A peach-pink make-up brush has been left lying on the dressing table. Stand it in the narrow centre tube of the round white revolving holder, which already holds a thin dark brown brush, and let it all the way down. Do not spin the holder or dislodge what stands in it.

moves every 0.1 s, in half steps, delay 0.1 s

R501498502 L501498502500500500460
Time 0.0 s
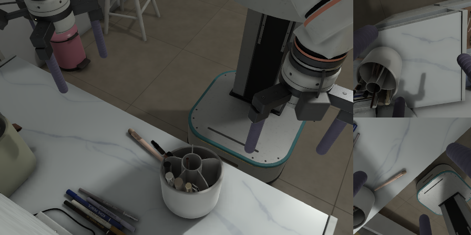C553 R448607369500600500414500551116e490511452 L545609329500600500586500449116e601503399

R495498509 L489498509500496500460
R485498523 L467498519500492500460
R472498538 L441496532500488500460
R459498551 L419494542500482500460
R451498560 L405494551500478500475
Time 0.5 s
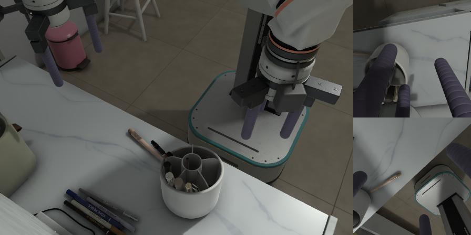C553 R443607374500600500414500551116e488509455 L535608334500600500589500455045e596503401

R449498567 L395492554498476501500
R447498568 L393494555500474500500e441526509
R449498567 L393494558500474500500e461530480
R452498562 L395500554500476503500e466534471
R459498554 L396506553500476503500e458542470
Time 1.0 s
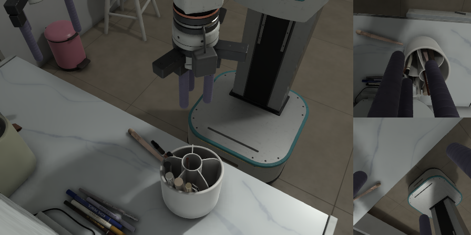C553 R428607392501600500414501551116e481507467 L505607349501600500598499478034e580509405

R468496543 L396520553501474502500e453554464
R477498532 L400536552501474502500e448564457
R487498518 L414560543498474501500e449572456
L432584534498474501500e450576460
L452602526500476503500e457580460
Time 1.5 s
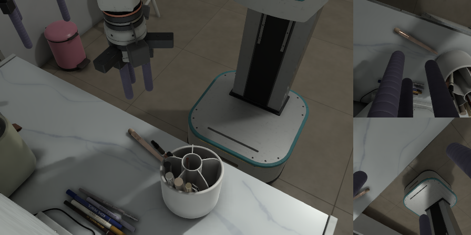C553 R420607401501600500414500551116e477506473 L478618362501600500600499502034e567523396

L467612519500476503500e467580459
L480608511500476503500e472572469
L492600506500478503500e477564472
L500580503498484501500e487552477
L503556500498492501500e489538486
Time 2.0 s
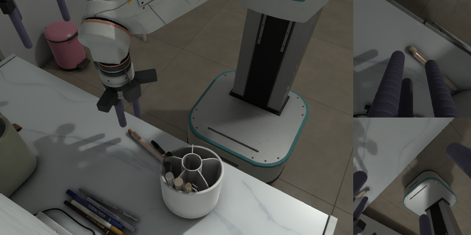C553 R420607401500600500414500551116e478506473 L470648366501600500597499524034e559543387

L503530500
L503510500
L503500500
hold
hold
hold
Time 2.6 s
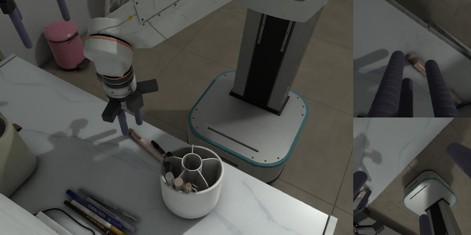C553 R420607401500600500414500551116e477506473 L470654366500600500596500526034e557547386

hold
R505494503 L506494501
hold
hold
R503498500
hold
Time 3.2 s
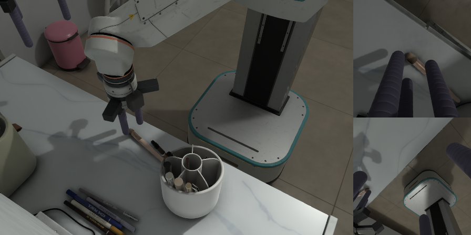C553 R421607401500600500414500551116e478506474 L471653366500600500596500526034e558546386

L503500500
L503508500
L503518500
L501524502
L501524502
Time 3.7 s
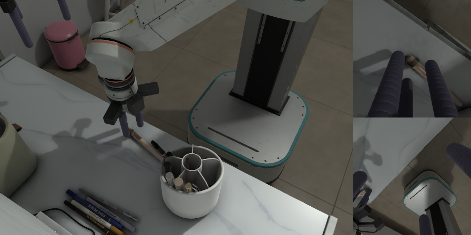C553 R421607401500600500414500551116e478506473 L470656366500600500596500526034e557548386

L503522500e497526490
L503516500e502524486
L504510499e500520487
L504506502e501518489
L504504502500498500500e499516493
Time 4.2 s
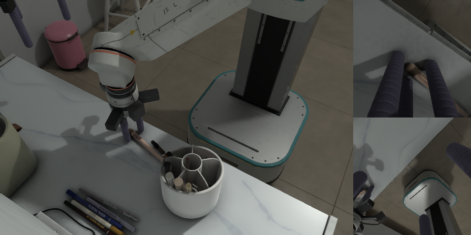C553 R421607401500600500414500551116e478506473 L470661366500600500596500526034e557552384

L504504502500498500474e496512498
L503504500500500500500e494508502
Le496510501
hold
hold
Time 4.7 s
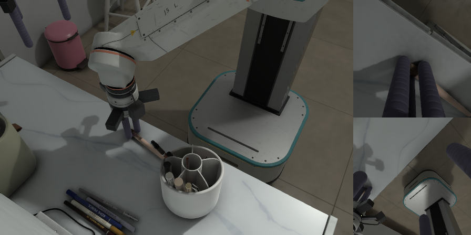C553 R421607401500600500414500551116e478506473 L470661366500600500596500527015e557553383

hold
L503500500
L503482500500498503500
L503458500501496507500
L500426500503488520500
L499404498505482532500e566424480
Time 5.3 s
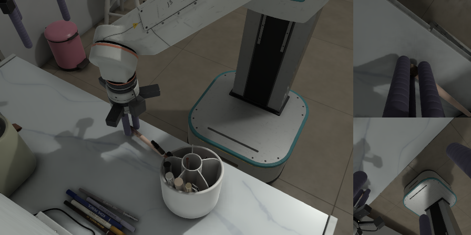C553 R420607401500600500414500551116e478506473 L470655366495600500595504530015e559549383

L502386493504476540500e586416477
L504378489505474545500
L509376485506474546500
L513376482506474546500
L520376477506472546500e602444500
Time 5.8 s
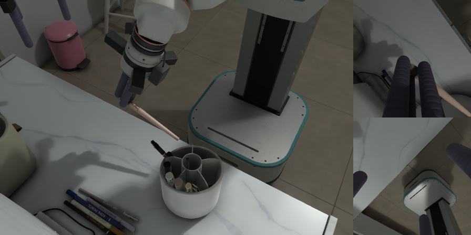C553 R421607401500600500414500551116e478506473 L471623363456590498577538552015e583524380

L523378471506472546500
L531380465506474546500
L537384460505474545500
L545388454504472546500
L551394449505472547500
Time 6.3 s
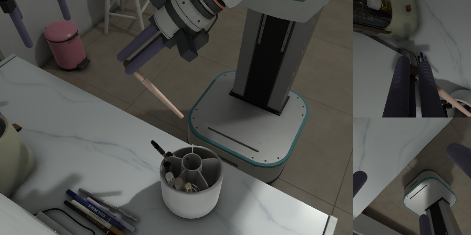C553 R421607401500600500414500551116e478506473 L479590353423563486537561570015e612509384

L562404440506474546500
L571418432505474545500
L581448425504472546500e570510495
L582478424504472546500e558526476
L566516439504476543500e545550444
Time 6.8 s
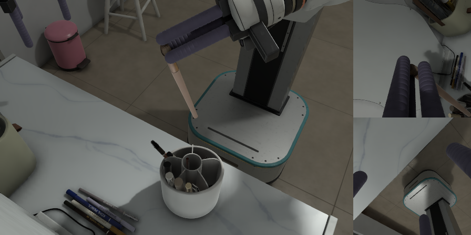C553 R421607401500600500414500551116e477506473 L498569335410526466490563577015e636507387

L549550456504478537500e526572420
L530562471503482529500e511578422
L516558485502488519500e495566437
L507544497500494510500
L503526503
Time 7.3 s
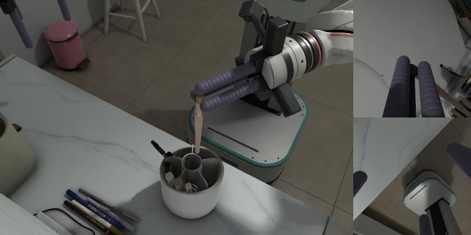C553 R421607401500600500414500551116e478506473 L508582325412503452461554575015e644523371

L503514503
hold
hold
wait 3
L500498503
L498498504
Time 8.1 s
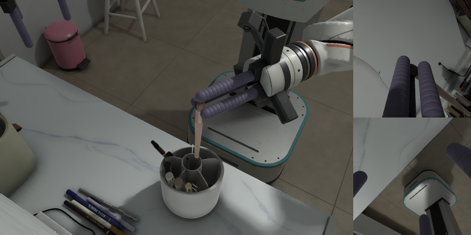C553 R421607401500600500414500551116e478506473 L508585325412502452460554574015e643526368

hold
hold
L503500500
L502510499
L502522499498500501500
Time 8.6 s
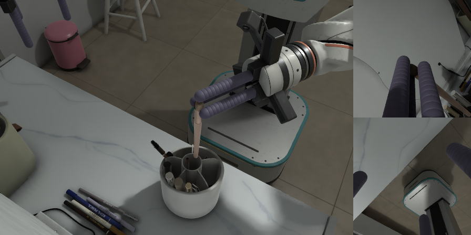C553 R421607401500600500414500551116e478506473 L508586325412502452460554574015e643526368

L501536502
L501546502
L501556502
L501564502e470536473
L501568502
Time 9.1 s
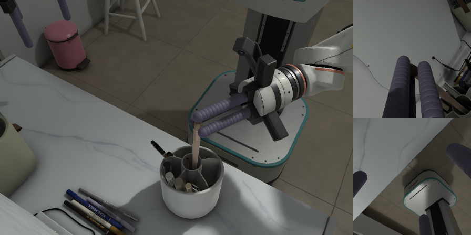C553 R421607401500600500414500551116e478506473 L508599325412501452460554574015e639533362

L501566502
L501560502
L503554503
L503542503
L501528502
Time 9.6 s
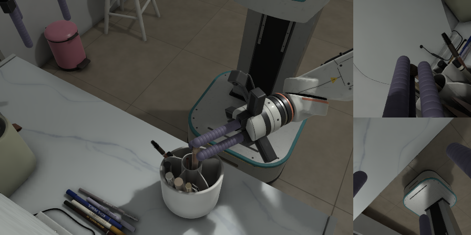C553 R421607401500600500414500551116e478506473 L508616325412501452460554574015e633544355

L501516502
L501508502
hold
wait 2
L501498502500500500515
hold
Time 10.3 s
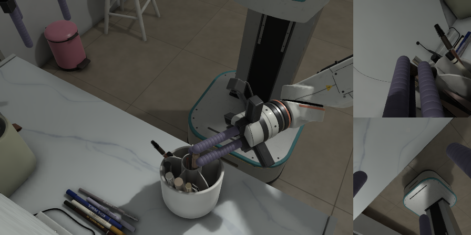C553 R421607401500600500414500551116e478506473 L508620325412501452460554574015e631547354

hold
hold
L508496507
L520494512
L536490520
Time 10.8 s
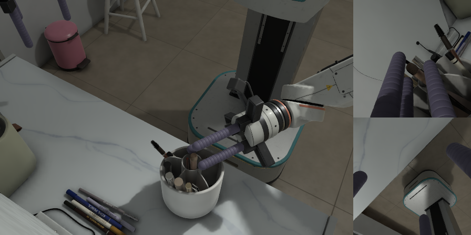C553 R421607401500600500414500551116e478506473 L508620325412502452460554574030e631547354

L551484528
L562474535e558482518
L567462539
L566458537
L556458532
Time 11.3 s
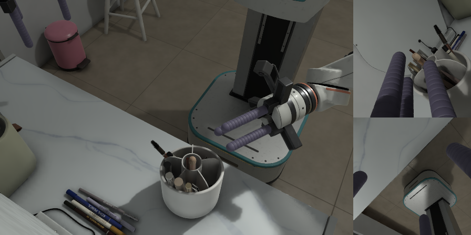C553 R421607401500600500414500551116e478506473 L522614333412502452460554574030e647543358

L542464523
L528472516
L515482509
hold
L501498502
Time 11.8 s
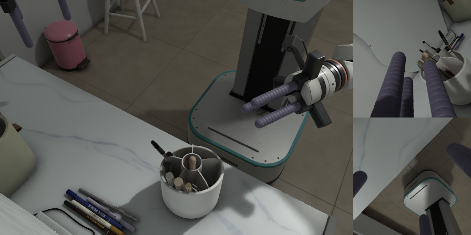C553 R421607401500600500414500551116e477506473 L533606339412502452460554574030e662540366

hold
hold
hold
hold
hold
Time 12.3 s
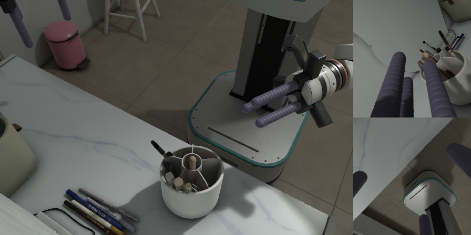C553 R421607401500600500414500551116e478506473 L533606339412501452460554574030e662540366

hold
hold
hold
hold
hold
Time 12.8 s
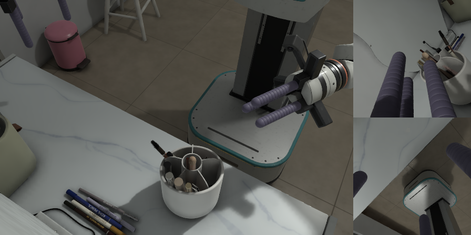C553 R421607401500600500414500551116e478506473 L533606339412501452460554574030e662540366

done
